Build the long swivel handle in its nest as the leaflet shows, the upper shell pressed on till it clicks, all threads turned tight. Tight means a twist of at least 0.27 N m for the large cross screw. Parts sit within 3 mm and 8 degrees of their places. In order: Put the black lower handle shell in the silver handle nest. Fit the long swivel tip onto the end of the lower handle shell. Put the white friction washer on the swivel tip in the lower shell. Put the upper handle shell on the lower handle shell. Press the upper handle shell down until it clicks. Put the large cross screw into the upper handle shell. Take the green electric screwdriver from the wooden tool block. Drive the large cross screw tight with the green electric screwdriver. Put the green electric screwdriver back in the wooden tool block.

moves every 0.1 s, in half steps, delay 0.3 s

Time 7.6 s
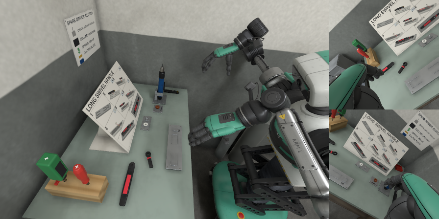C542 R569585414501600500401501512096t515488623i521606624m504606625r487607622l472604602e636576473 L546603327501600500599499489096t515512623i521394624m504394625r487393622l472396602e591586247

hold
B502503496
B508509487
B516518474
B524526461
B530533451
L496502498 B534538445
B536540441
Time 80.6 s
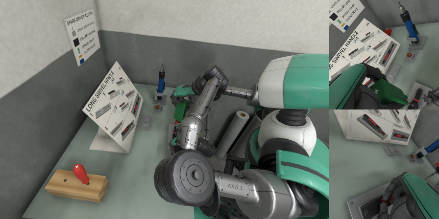C542 R527660345500600500448500586000t518537606i519556608m506543574r490540566l478539560e568600403 L529610376501600499579499439036t516479624i523428625m507428625r490457556l478458550e515576283

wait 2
L502496498
R500502500 L502494496500500502500
L502496496t502469490
L502500498
R502500498
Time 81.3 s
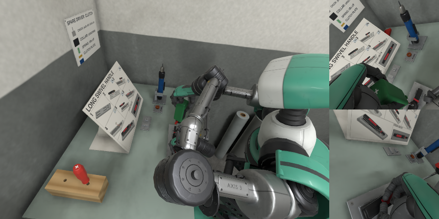C542 R527660345500600500448500586000t518537606i519556608m506543574r490540566l478539560e568600403 L529610376501600499579499439036t516479624i523428625m507428625r490457556l478458550e515576283

hold
L500498500
hold
hold
hold
R500502500 L502500500t504457482i498522493m499521492l500500501
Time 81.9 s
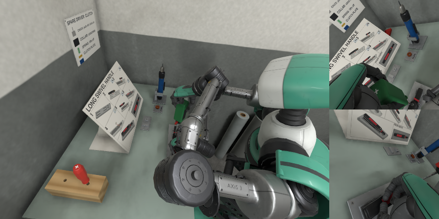C542 R527660345500600500448500586000t518537606i519556608m506543574r490540566l478539560e568600403 L529611376500600499579499439036t516479624i523428625m507428625r490457556l478458550e515576283

R500506500 L502504500t504454479i498524493m499523491
R502510500 L502510498t505451477i497527491m499525489
R502514500 L500512498
Ri499501501 L498514500498502500500m498526489l501500500
Rt500499501 L498514500
Rt500502499i500498500m500500499r500500499l501500499
R502514500t501506497i501494498m501500497r500500497l501500497
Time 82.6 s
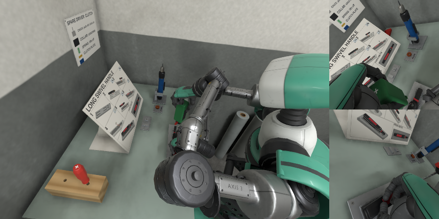C542 R527661345499600501448499586000t518538605i519556607m506543574r490540566l478539560e568600403 L529612376500600500579500439035t516478624i523428625m508428625r490457556l478458551e515576283

Rt501509496i501492497 L498512500498502498500
Rm500500497r500500497l501500497
Rt501504499i501496500m500500497r500500497
Rt500502499i500497500m500500497r500500497l500500498
R502512498t500501500i500498501m500500497r500500497l500500498 L498510498498502500500
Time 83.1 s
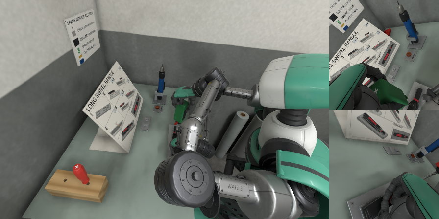C542 R526661346499600501449499586000t518542603i519553604m507543571r490540564l479539557e568601403 L529612376500600499578499438035t516478624i523428625m507428625r490457556l478458551e515577282

Rt500500501m500500497r500500497l500500498
Rt500499501i500500502m500500497l500501498
Rm500500497r500501498 L500512500
Rt500498502m500501499l500501499 L500512500500502498500
R500514498m500501501r499502500
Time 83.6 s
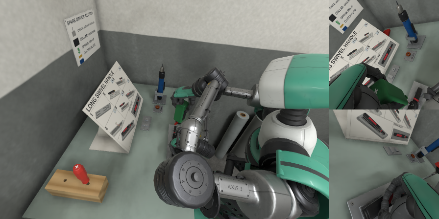C542 R527661346499600501448499586000t518542603i519553604m507544566r490540559l479540554e568601403 L529612376500600499578499437035t516478624i523428625m507428625r490457556l478458551e514577282

Rl500500501 L496512498498502500500
Ri499501503r500501501
Rm500500501r500500501 L498512500
L498512500
L498512500498502498500
